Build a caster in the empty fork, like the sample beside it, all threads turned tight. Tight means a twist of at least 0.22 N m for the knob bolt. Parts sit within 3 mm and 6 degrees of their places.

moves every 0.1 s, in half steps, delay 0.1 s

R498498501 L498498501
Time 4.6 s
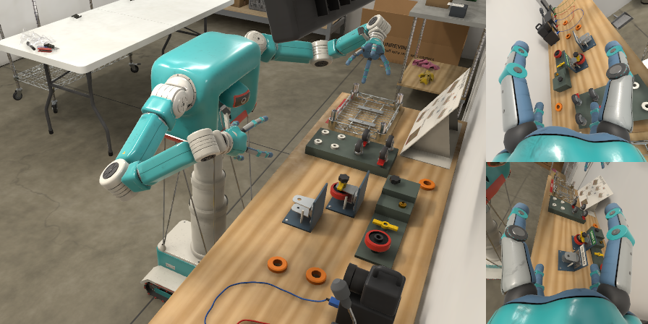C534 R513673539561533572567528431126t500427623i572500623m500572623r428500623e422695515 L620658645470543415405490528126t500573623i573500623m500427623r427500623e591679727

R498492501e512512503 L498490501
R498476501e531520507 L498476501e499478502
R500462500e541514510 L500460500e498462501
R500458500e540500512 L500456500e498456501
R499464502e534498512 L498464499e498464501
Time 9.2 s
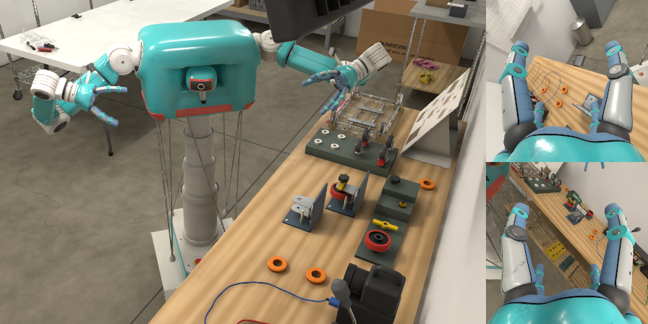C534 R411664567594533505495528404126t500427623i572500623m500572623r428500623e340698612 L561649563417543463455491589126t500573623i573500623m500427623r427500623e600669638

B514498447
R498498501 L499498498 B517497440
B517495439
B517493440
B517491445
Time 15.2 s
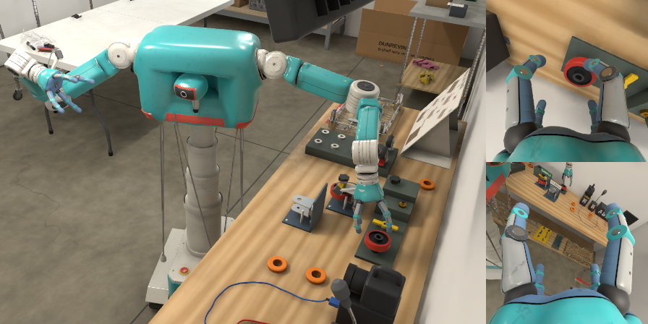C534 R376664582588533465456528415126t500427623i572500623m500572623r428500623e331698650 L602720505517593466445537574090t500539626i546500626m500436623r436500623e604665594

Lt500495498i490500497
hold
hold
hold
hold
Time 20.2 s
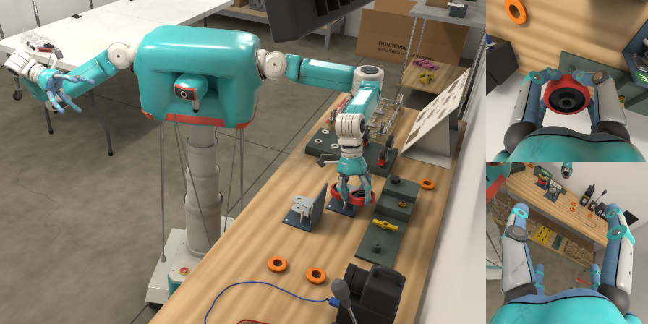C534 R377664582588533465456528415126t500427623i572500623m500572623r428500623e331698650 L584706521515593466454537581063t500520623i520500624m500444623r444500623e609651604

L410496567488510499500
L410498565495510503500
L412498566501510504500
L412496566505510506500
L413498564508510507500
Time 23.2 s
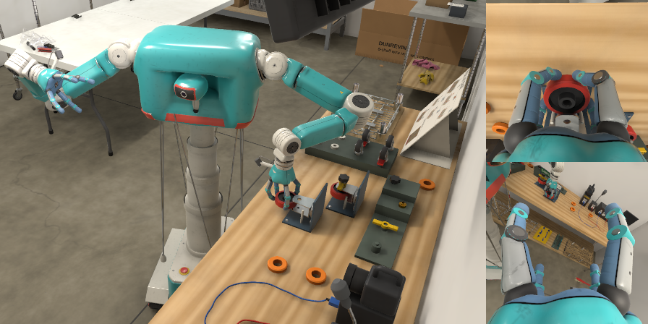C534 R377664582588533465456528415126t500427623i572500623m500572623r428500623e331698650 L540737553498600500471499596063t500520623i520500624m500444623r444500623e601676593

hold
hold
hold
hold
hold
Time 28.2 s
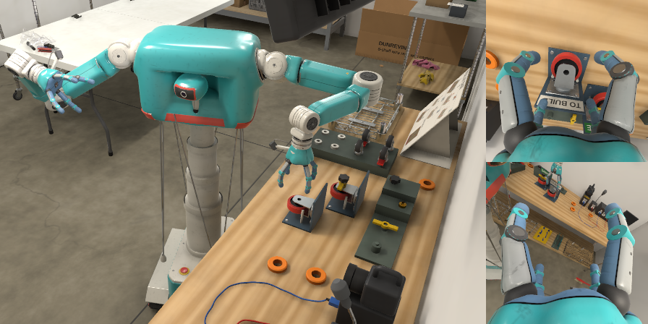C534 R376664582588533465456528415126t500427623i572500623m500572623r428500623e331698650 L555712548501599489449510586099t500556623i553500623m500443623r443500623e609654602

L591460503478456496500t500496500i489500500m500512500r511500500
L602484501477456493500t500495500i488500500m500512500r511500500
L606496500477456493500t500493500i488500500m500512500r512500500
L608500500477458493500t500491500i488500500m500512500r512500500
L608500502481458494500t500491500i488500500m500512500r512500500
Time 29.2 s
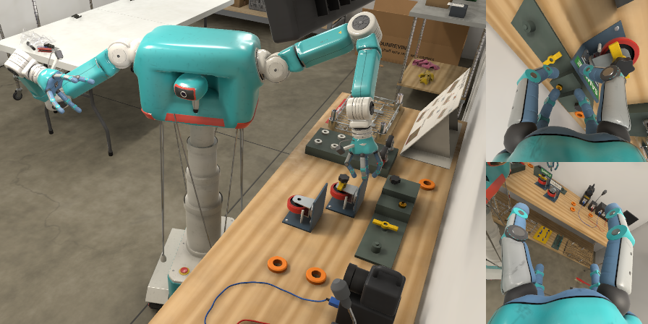C534 R376664582588533465456528415126t500427623i572500623m500572623r428500623e331698650 L608708548519595476406525524044t500531623i524500624m500474623r475500624e604619622

L607520498513458518500t500492497i485500494m500515494r515500494
L605528497513458518500t500497500i499500500m500502500r502500500
L599542497513456518500t500492497i490500496m500510496r510500496
L586552498513458518500t500482492i478500487m500522488r522500488
L559560498510466515500t500499500i501500500m500501500r501500500
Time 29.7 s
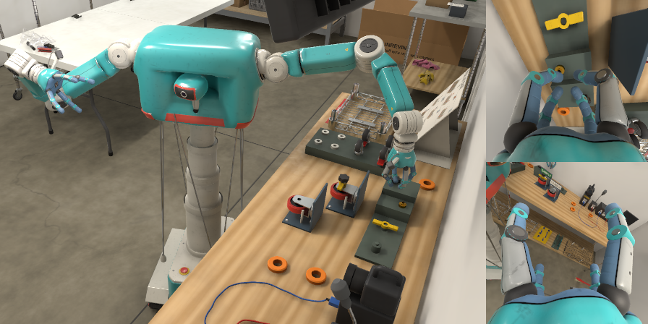C534 R377664582588533465456528415126t500427623i572500623m500572623r428500623e331698650 L637718547505600495402504483014t500516619i510500618m500489618r489500618e611642614

L532560499509476511500t500506504i512500505m500489505r489500505
L513542500505486504500
L504522501502494501500
L501508502
hold
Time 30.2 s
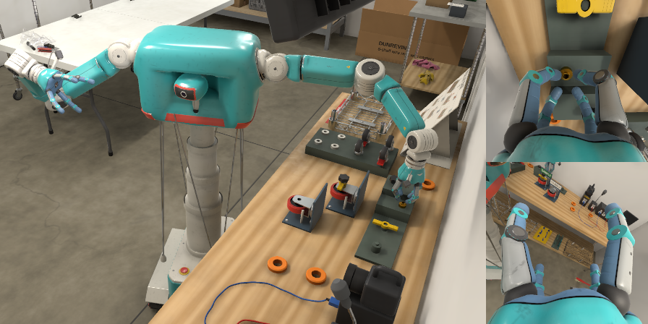C534 R376664582588533465456528415126t500427623i572500623m500572623r428500623e331698650 L641729547499600500404499471030t500522623i521500623m500479623r479500623e611653610

hold
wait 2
L500500500
L501504498
L503506497
L502508499
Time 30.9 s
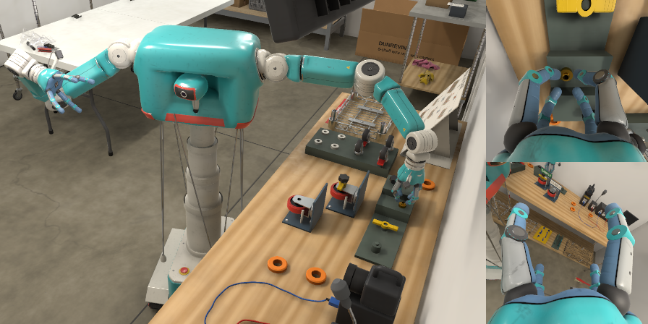C534 R377664582588533465456528415126t500427623i572500623m500572623r428500623e331698650 L641729547500600500404500471031t500522623i522500623m500478623r478500623e611654609

L501510498
L500510500
L500508500
L499508502
L500510500
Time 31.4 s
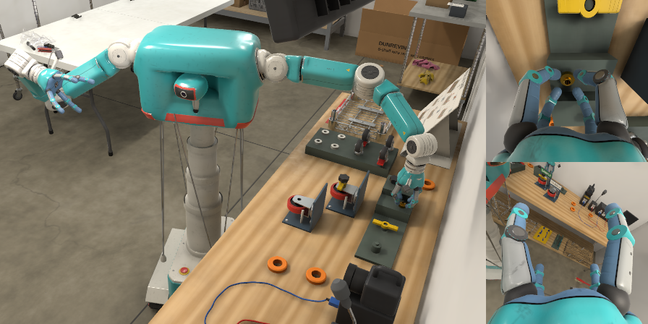C534 R377664582588533465456528415126t500427623i572500623m500572623r428500623e331698650 L641732547500600500404500471031t500522623i522500623m500478623r478500623e611656608

L502510501
L502508501
L499506502
L499504502
L500504500
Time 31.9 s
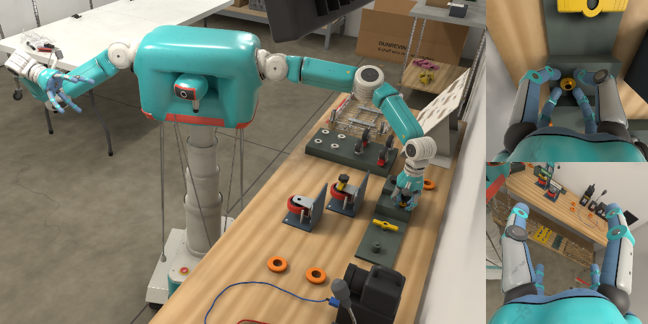C534 R376664582588533465456528415126t500427623i572500623m500572623r428500623e331698650 L641735547500600500404500471031t500522623i522500623m500478623r478500623e611658608

L500498500
hold
hold
hold
hold
hold
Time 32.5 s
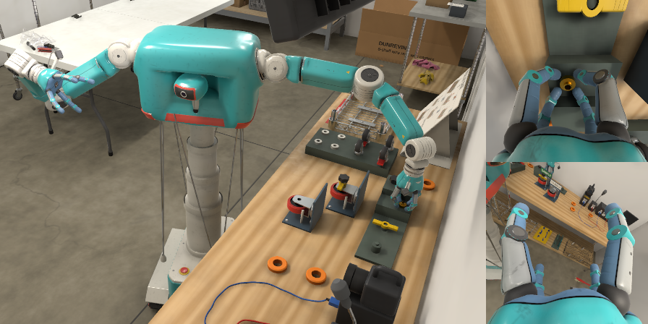C534 R376664582588533465456528415126t500427623i572500623m500572623r428500623e331698650 L641735547500600500404500471031t500522623i522500623m500478623r478500623e611658608

Lt500494500i495500500m500505500r505500500
hold
Lt500494500m500505500r505500500
Lt500498500i495500500m500505500r501500500
Lt500500499i495500500m500501500
Lt500495498i496500498m500505498r507500498
Lt500488494i488500493m500513493r516500492
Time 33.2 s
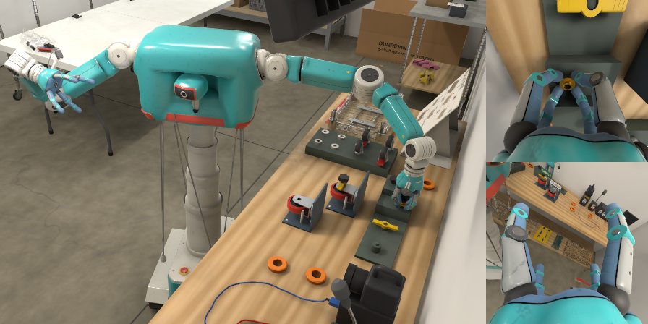C534 R376664582588533465456528415126t500427623i572500623m500572623r428500623e331698650 L641735547500600500404500471022t500518624i516500624m500482624r481500624e611658608

Lt500484492i482500489m500520489r522500488
hold
Lm500520489r522500488
hold
Li483500491
Lt500486493i483500490m499521488r523500487
L501490502i482500490m499522487
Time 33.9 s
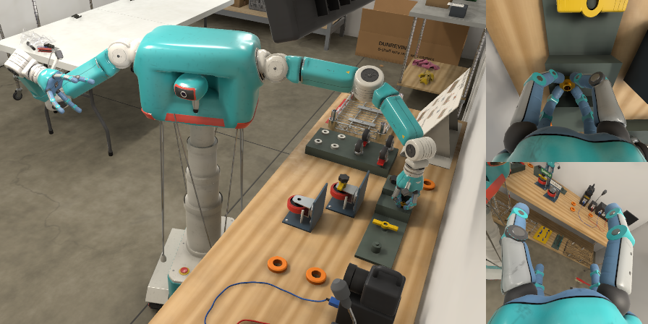C534 R376664582588533465456528415126t500427623i572500623m500572623r428500623e331698650 L641735547500600500404500471019t500515623i515500622m500483623r482500623e611658608

L501474502t500485492m499522487r524500486
L502454501m499523487
L500438500499500498500m499523487
L491424502494500492500
L477412502486500485500m499523486
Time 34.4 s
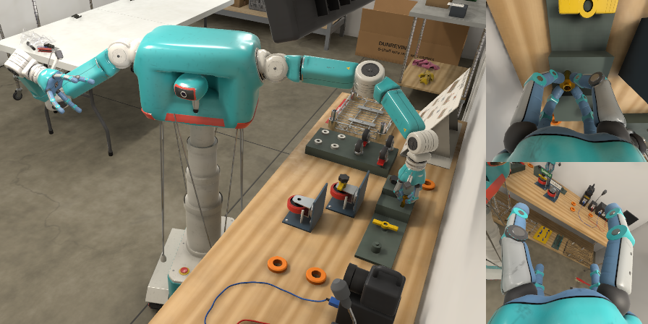C534 R377664582588533465456528415126t500427623i572500623m500572623r428500623e331698650 L641727547500600500404500471018t500515623i514500622m500483623r482500623e611653609

L453412503481500480500m499523487
L426424503479498479500m498523487
L406442502478500481500m498523487
L395458503476500483500m498523487
L391470504475500486500i482499490m498523487r524499486
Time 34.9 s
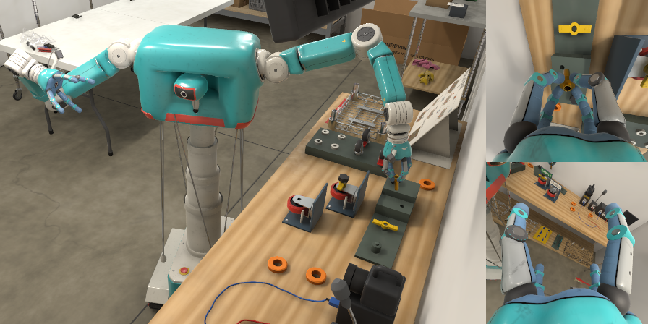C534 R376664582588533465456528415126t500427623i572500623m500572623r428500623e331698650 L627707546518597483405512470018t500515623i514500622m500483623r482500623e607624620

L387478502478502491500i482499490m498523487r524499486
L387486501482502497500i483499490m498523487r524499486
L390490499490500505500t499490495i489499494m497517491r519499490
L390492499499500512500t499491496i489499495m497517492r518499491
L390494497508502517500i489499495m497517491r519499490
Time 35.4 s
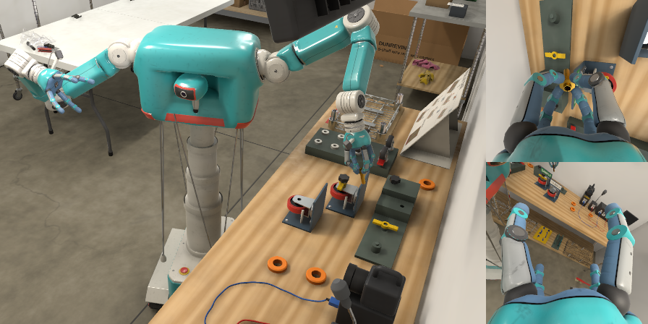C534 R376664582588533465456528415126t500427623i572500623m500572623r428500623e331698650 L594702546523591466406512469018t500515623i514500622m500483623r482500623e601614622

L395498496517502520500t499490495i489499495m497517491r520499490
L403504497521500521500t499490495i488499494m497517491r519499490e555646455
L409510497522500519500t499489495i488499494m497518491r520499490e537662438
L407526496525502516500t499488493i485499492m497520489r522499488
L411544499528502512500t499486492i483499490m497522487r524499486
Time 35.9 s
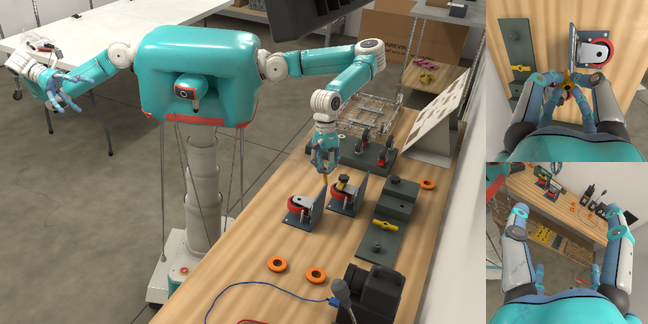C534 R377664582588533465456528415126t500427623i572500623m500572623r428500623e331698650 L570703545508597479405501470019t500515623i515500622m500483623r482500623e610641612

L434556499525502507500t499485492i482499489m497523486r525499485
L465560500520500504500t499486492i482499490m497523486r525499485
L487546502512500503500t499486493i483499491m496523487r525499486
L496526501506500502500t499487493i483498491m496523487r525499486
L500510500t499489494i487498493m496520488r522498488
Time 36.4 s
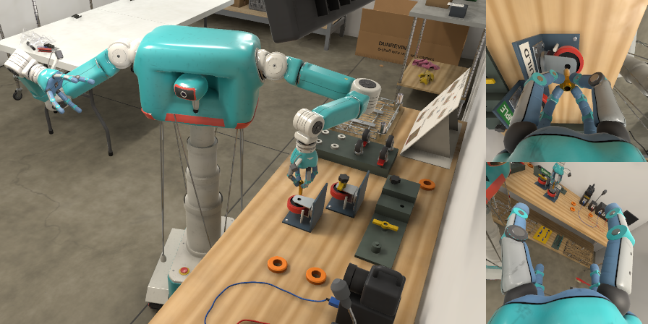C534 R377664582588533465456528415126t500427623i572500623m500572623r428500623e331698650 L555717545501600498404500471018t500514622i514500622m500483623r482500623e606665597

Lt499491496i490498495m496517491r519498490
L501498502t499491496i491498496m496518491r520498490
Lt499491496i490498496m496519490r521498489
Lt499491495i490498495m496519490r521498488
Lt499490495i489498495m496519490r521498488
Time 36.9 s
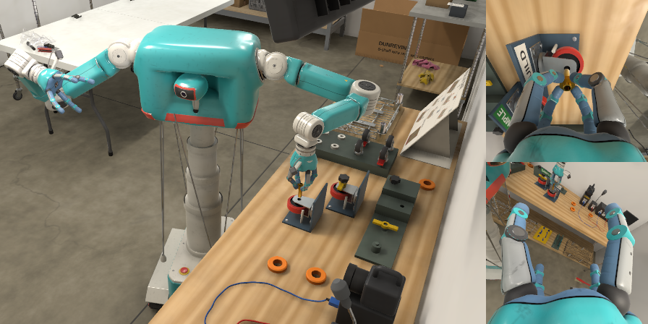C534 R377664582588533465456528415126t500427623i572500623m500572623r428500623e331698650 L555718545501600499404500471019t500515623i515500622m500483623r482500623e606666597

Lt499490495i489498494m496519490r521498488
Lt499490495i488498494m496519489r521498488
Lt499489495i487498494m496520489r522498488
L502502501501500502500t499489494i487498493m496520488r522498487
L502506501t499488494i487498493m496521488r523498487
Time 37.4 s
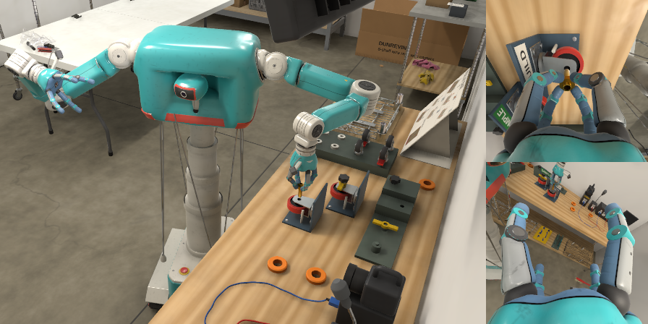C534 R376664582588533465456528415126t500427623i572500623m500572623r428500623e331698650 L555718545501600499404500471019t500515623i515500622m500483623r482500623e606666597

L502508501501500502500i486498492m496521488r523498486
L499510502501500502500t499488493i486498492m496521488r523498486
L499508502t499487494i486498493m496521488r523498487
L500504500499500502500t499487493i485498492m496522487r523498487
L500502500t499487493i485498492m496522487r523498487
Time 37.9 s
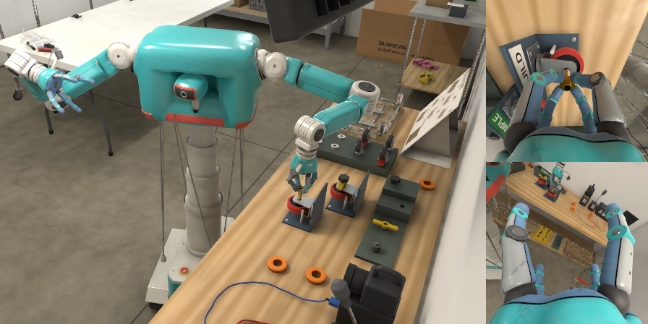C534 R377664582588533465456528415126t500427623i572500623m500572623r428500623e331698650 L555721545498600500404499471019t500515623i515500622m500483622r483500623e606667598

L501502502t499486493i484498492m496523487r524498486
L501502502t499486492i484498491m496523486r524498486
Lt499486492i483498491m496523486r524498485
Lt499486492i484498491m496523486r524498485
Lt499486493i484498492m495523487r524498486
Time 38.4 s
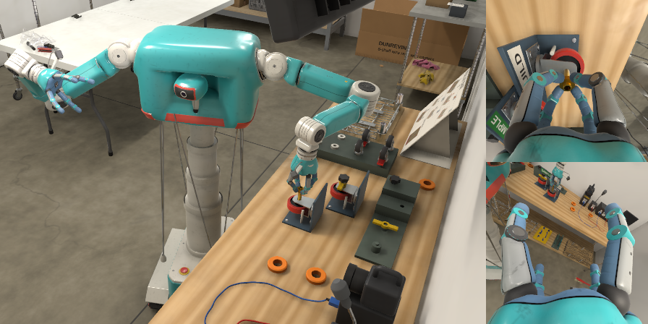C534 R376664582588533465456528415126t500427623i572500623m500572623r428500623e331698650 L555722545498600500404498471018t500515623i515500622m500483622r483500623e606667598

L500498500t499486493i484498492m495523487r524498486
Lt499486493i484498492m495523487r524498486
Lt499486493i484498492m495523487r524498486
Lt499486492i484498491m495523486r524498485
Lt499486492i484498491m495523486r524498485
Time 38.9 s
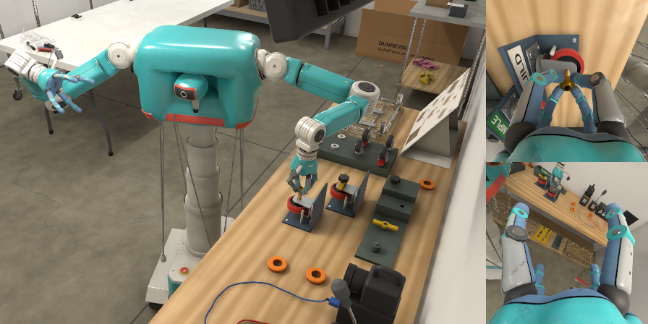C534 R376664582588533465456528415126t500427623i572500623m500572623r428500623e331698650 L555722545498600500404498471018t500515623i515500622m500483622r483500623e606667598

Lt499486493i484498492m495523487r524498486
Lt499486493i484498492m495523487r524498486
L501498502500510500500t499486493i484498492m495523487r524498486
L499500502500524500500t499486493i484498492m495523487r524498486
L499502502500534500500t499486492i484498491m495524485r525498485
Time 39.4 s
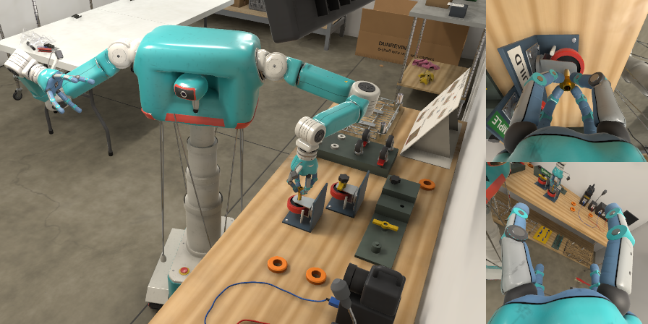C534 R376664582588533465456528415126t500427623i572500623m500572623r428500623e331698650 L555722545498600500403498476018t500515623i515500622m500484622r483500623e606667598

L500504500500538500500t499486492i484498491m495523485r526498483
L500504500500540500500t499486492i483498491m495523486r525498484
L499504502500538500500t499485492i483498491m495521488r523498486
L501504502500518500500t499485492i482498490m495521488r522498487
L501504502500488500500t499485492i482498490m496521488r522498487
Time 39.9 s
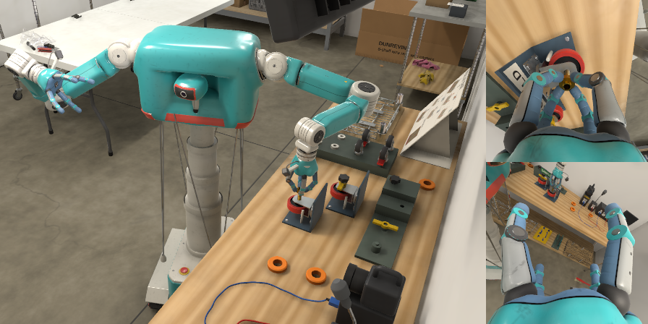C534 R376664582588533465456528415126t500427623i572500623m500572623r428500623e331698650 L555722545498600501400498508018t500516623i516500623m500485621r485500621e606667597

L501504502500470500500t499485492i482498490m496521488r522498487
L501504502500464500500t499485492i482498490m496521488r522498487
L502504501502460501500t499485492i481498490m496521489r521498488
L502502501502460501500t499485492i481498490m496520489r521498488
L501502502500470500500t499485492i481498490m496521488r521498488
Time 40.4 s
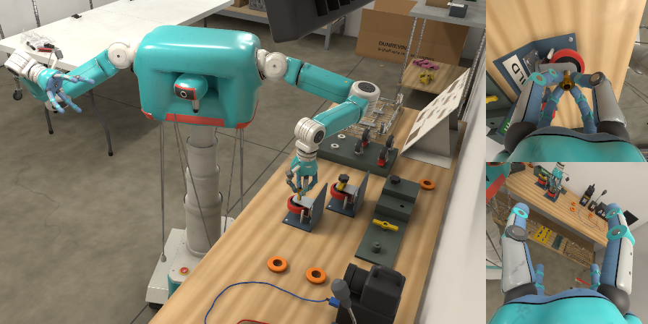C534 R376664582588533465456528415126t500427623i572500623m500572623r428500623e331698650 L555723545498600500401498484018t500516623i516500623m500485622r485500622e606667598

Lt499485492i481498490m496521488r521498488
Lt499485492i481498490m496521488r522498488
Lt499485492i481498490m496521488r522498488
Lt499485492i482498490m498520489r521498488
Lt500493497i491499496m498510496r511499495
Lt500501500i500500501m500500501r500500499
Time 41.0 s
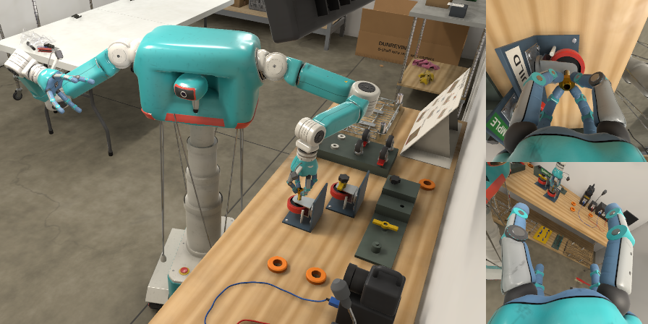C534 R376664582588533465456528415126t500427623i572500623m500572623r428500623e331698650 L555723545498600500404498471019t500516623i517500623m500484622r484500622e606667598

L500500500t500502500i501500500m500499500r498500500
Lt500503500i502500500m500497500r497500500
Lt500503500i503500499m500497499r497500500
L499496502t500505500i505500500m500495500r495500501
L499490502501500498500
L501484502501500496500m500497501
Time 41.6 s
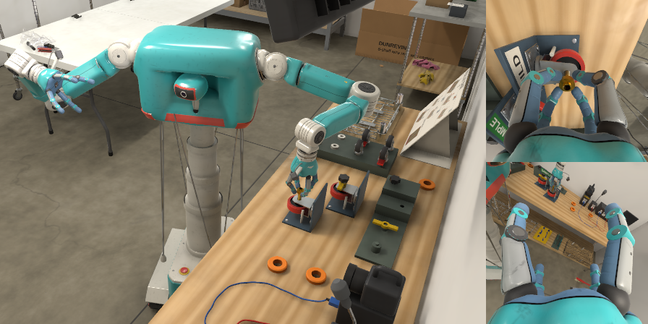C534 R376664582588533465456528415126t500427623i572500623m500572623r428500623e331698650 L555723545498600500404498471029t500522624i521500623m500480622r479500623e606667598

L501482502501500496500
L500482500
L500484500m500499500
hold
hold
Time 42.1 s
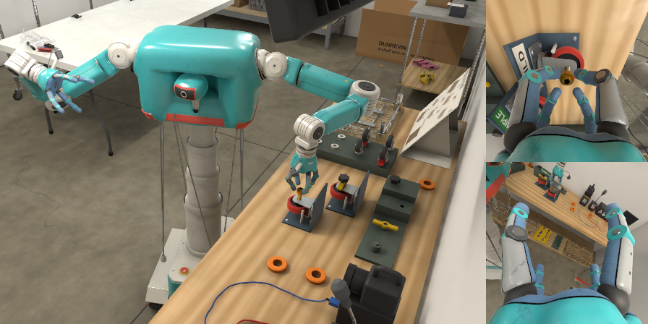C534 R376664582588533465456528415126t500427623i572500623m500572623r428500623e331698650 L555719545500600501404500471033t500523623i523500623m500477623r478500623e606666597

hold
hold
Lt500494500i495500500m500504500r505500500
hold
Lt500494500i495500500m500505500r505500500
Lt500494500i495500500m500505500r505500500
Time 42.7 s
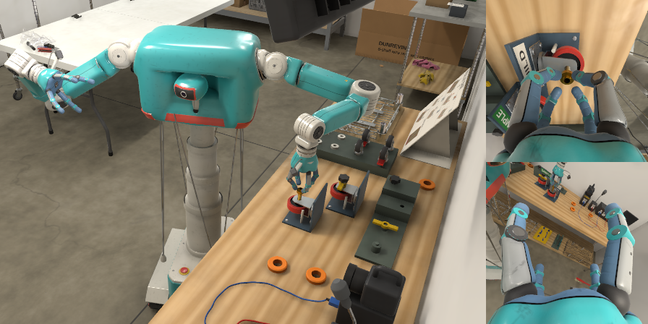C534 R376664582588533465456528415126t500427623i572500623m500572623r428500623e331698650 L555719545500600501404500471025t500518624i519500623m500480623r481500623e606666597

Lt500494500i495500500m500505500r505500500
Lt500494500i495500500m500505500r505500500
Lt500494500i494500500m500505500r505500500
Lt500494500i494500500m500505500r505500500
Lt500494500i494500500m500505500r506500500
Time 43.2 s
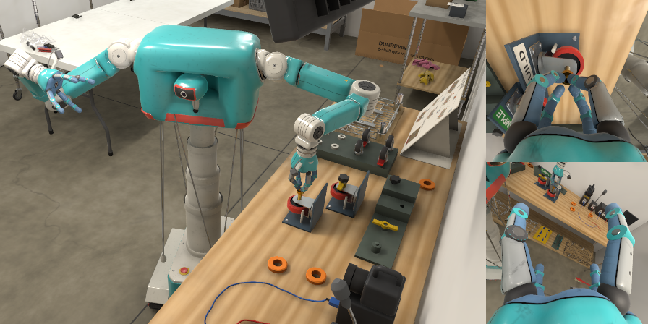C534 R376664582588533465456528415126t500427623i572500623m500572623r428500623e331698650 L555719545500600501404500471010t500510624i512500624m500486623r488500623e606666597

Lt500499500i494500500m500505500r506500500
Lt500501499i494500499m500505500r506500499
Li493500499m500506500r506500499
Lm500506499
Lt500494497i492500495m500506496r507500496
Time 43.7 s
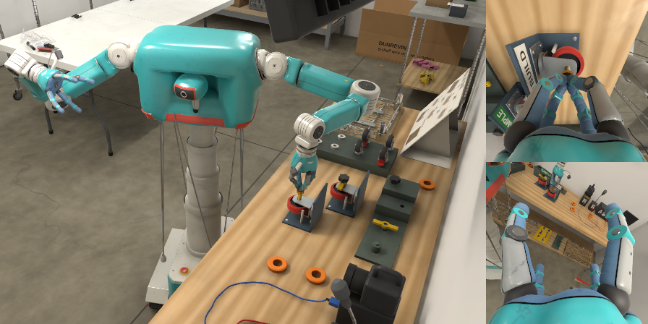C534 R376664582588533465456528415126t500427623i572500623m500572623r428500623e331698650 L555719545500600500404500471004t500509624i507500625m500492625r493500625e606666597

Lt500488494i483500489m500515490r516500490
Lt500483490i476500482m500522483r523500483
L499506504t500484490i475500482m500522484r524500483
L501510504
L501516504m500520486
L501520504t500488493i478500486m500517489r521500486
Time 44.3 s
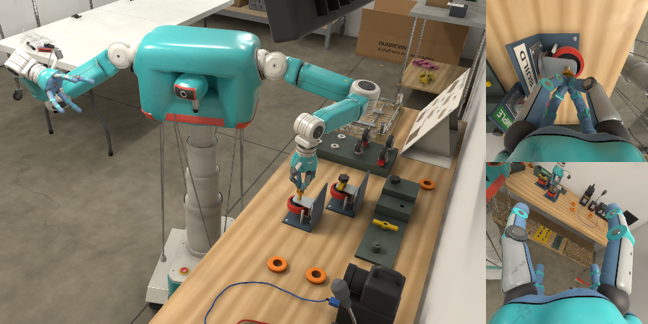C534 R376664582588533465456528415126t500427623i572500623m500572623r428500623e331698650 L555719545500600500404500471000t500505622i507500624m500495622r493500624e606666597

L501524504t500495497i488500493m500507496r511500493
L501526504t500498499i493500496m500502499r506500497
L501526504t500493496i487500492m500509495r512500493
L501526504t500487492i479500486m500517489r521500486
Lt500484490i475500483m500521486r525500483
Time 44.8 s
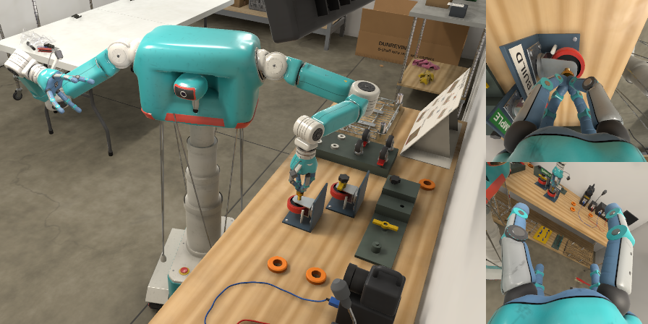C534 R376664582588533465456528415126t500427623i572500623m500572623r428500623e331698650 L555721545500600500404500471000t500507623i507500624m500494622r493500624e606667597

hold
hold
L501516502
L499520502
L499524502
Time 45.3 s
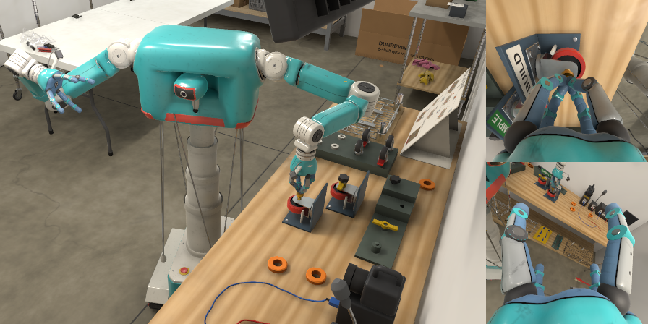C534 R376664582588533465456528415126t500427623i572500623m500572623r428500623e331698650 L555723545500600500404500471000t500506622i507500624m500496622r493500624e605668597

L499526502
L499526502
L499526502
L501526502
L502526501
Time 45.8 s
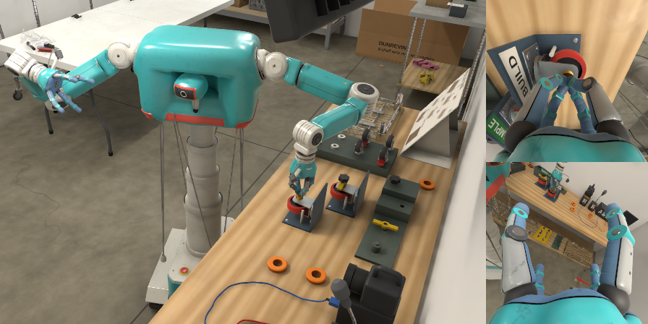C534 R376664582588533465456528415126t500427623i572500623m500572623r428500623e331698650 L555725545500600500404500471000t500505622i507500624m500496622r493500624e605669597

L500526500
L499526502
L499528502
L501500498500500500500
L501500498502500501500
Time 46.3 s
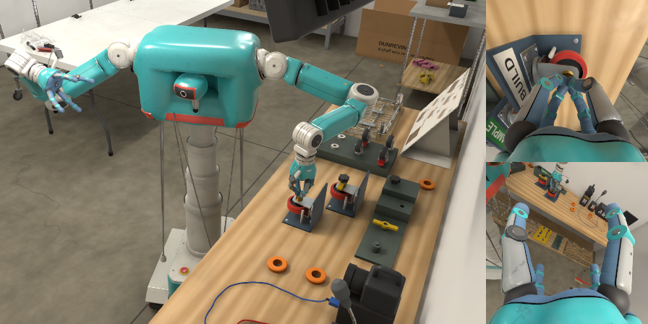C534 R376664582588533465456528415126t500427623i572500623m500572623r428500623e331698650 L555727545500600499404500471000t500505622i507500624m500496622r493500624e605670597

Lt500487492i477500485m500518488r523500485
L500502500t500491495i483500490m500512493r517500490
Lt500495498i489500495m500506497r510500495
Li489500494r510500494
Li489500494
L501488502t500499498i494500496m500502498r506500496
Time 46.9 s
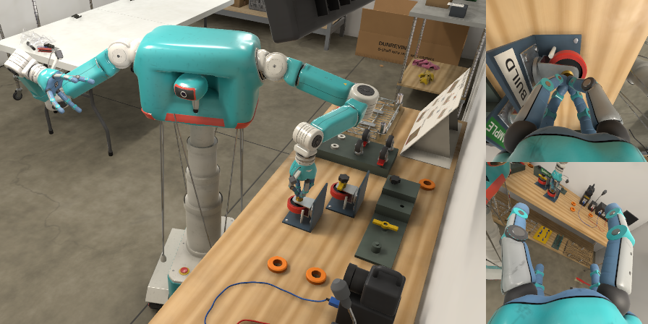C534 R376664582588533465456528415126t500427623i572500623m500572623r428500623e331698650 L555726545500600500404500471000t500506623i507500624m500494622r493500624e605669597

L501472502t500510499i507500498m500491500r493500498
L513446498492498498500t500518500i517500499m500481501r483500499
L529430494483498495500t500518501i518500500m500480502r482500500
L557436490475500493500m500486501
L584456485472500490500t500505500m500493500
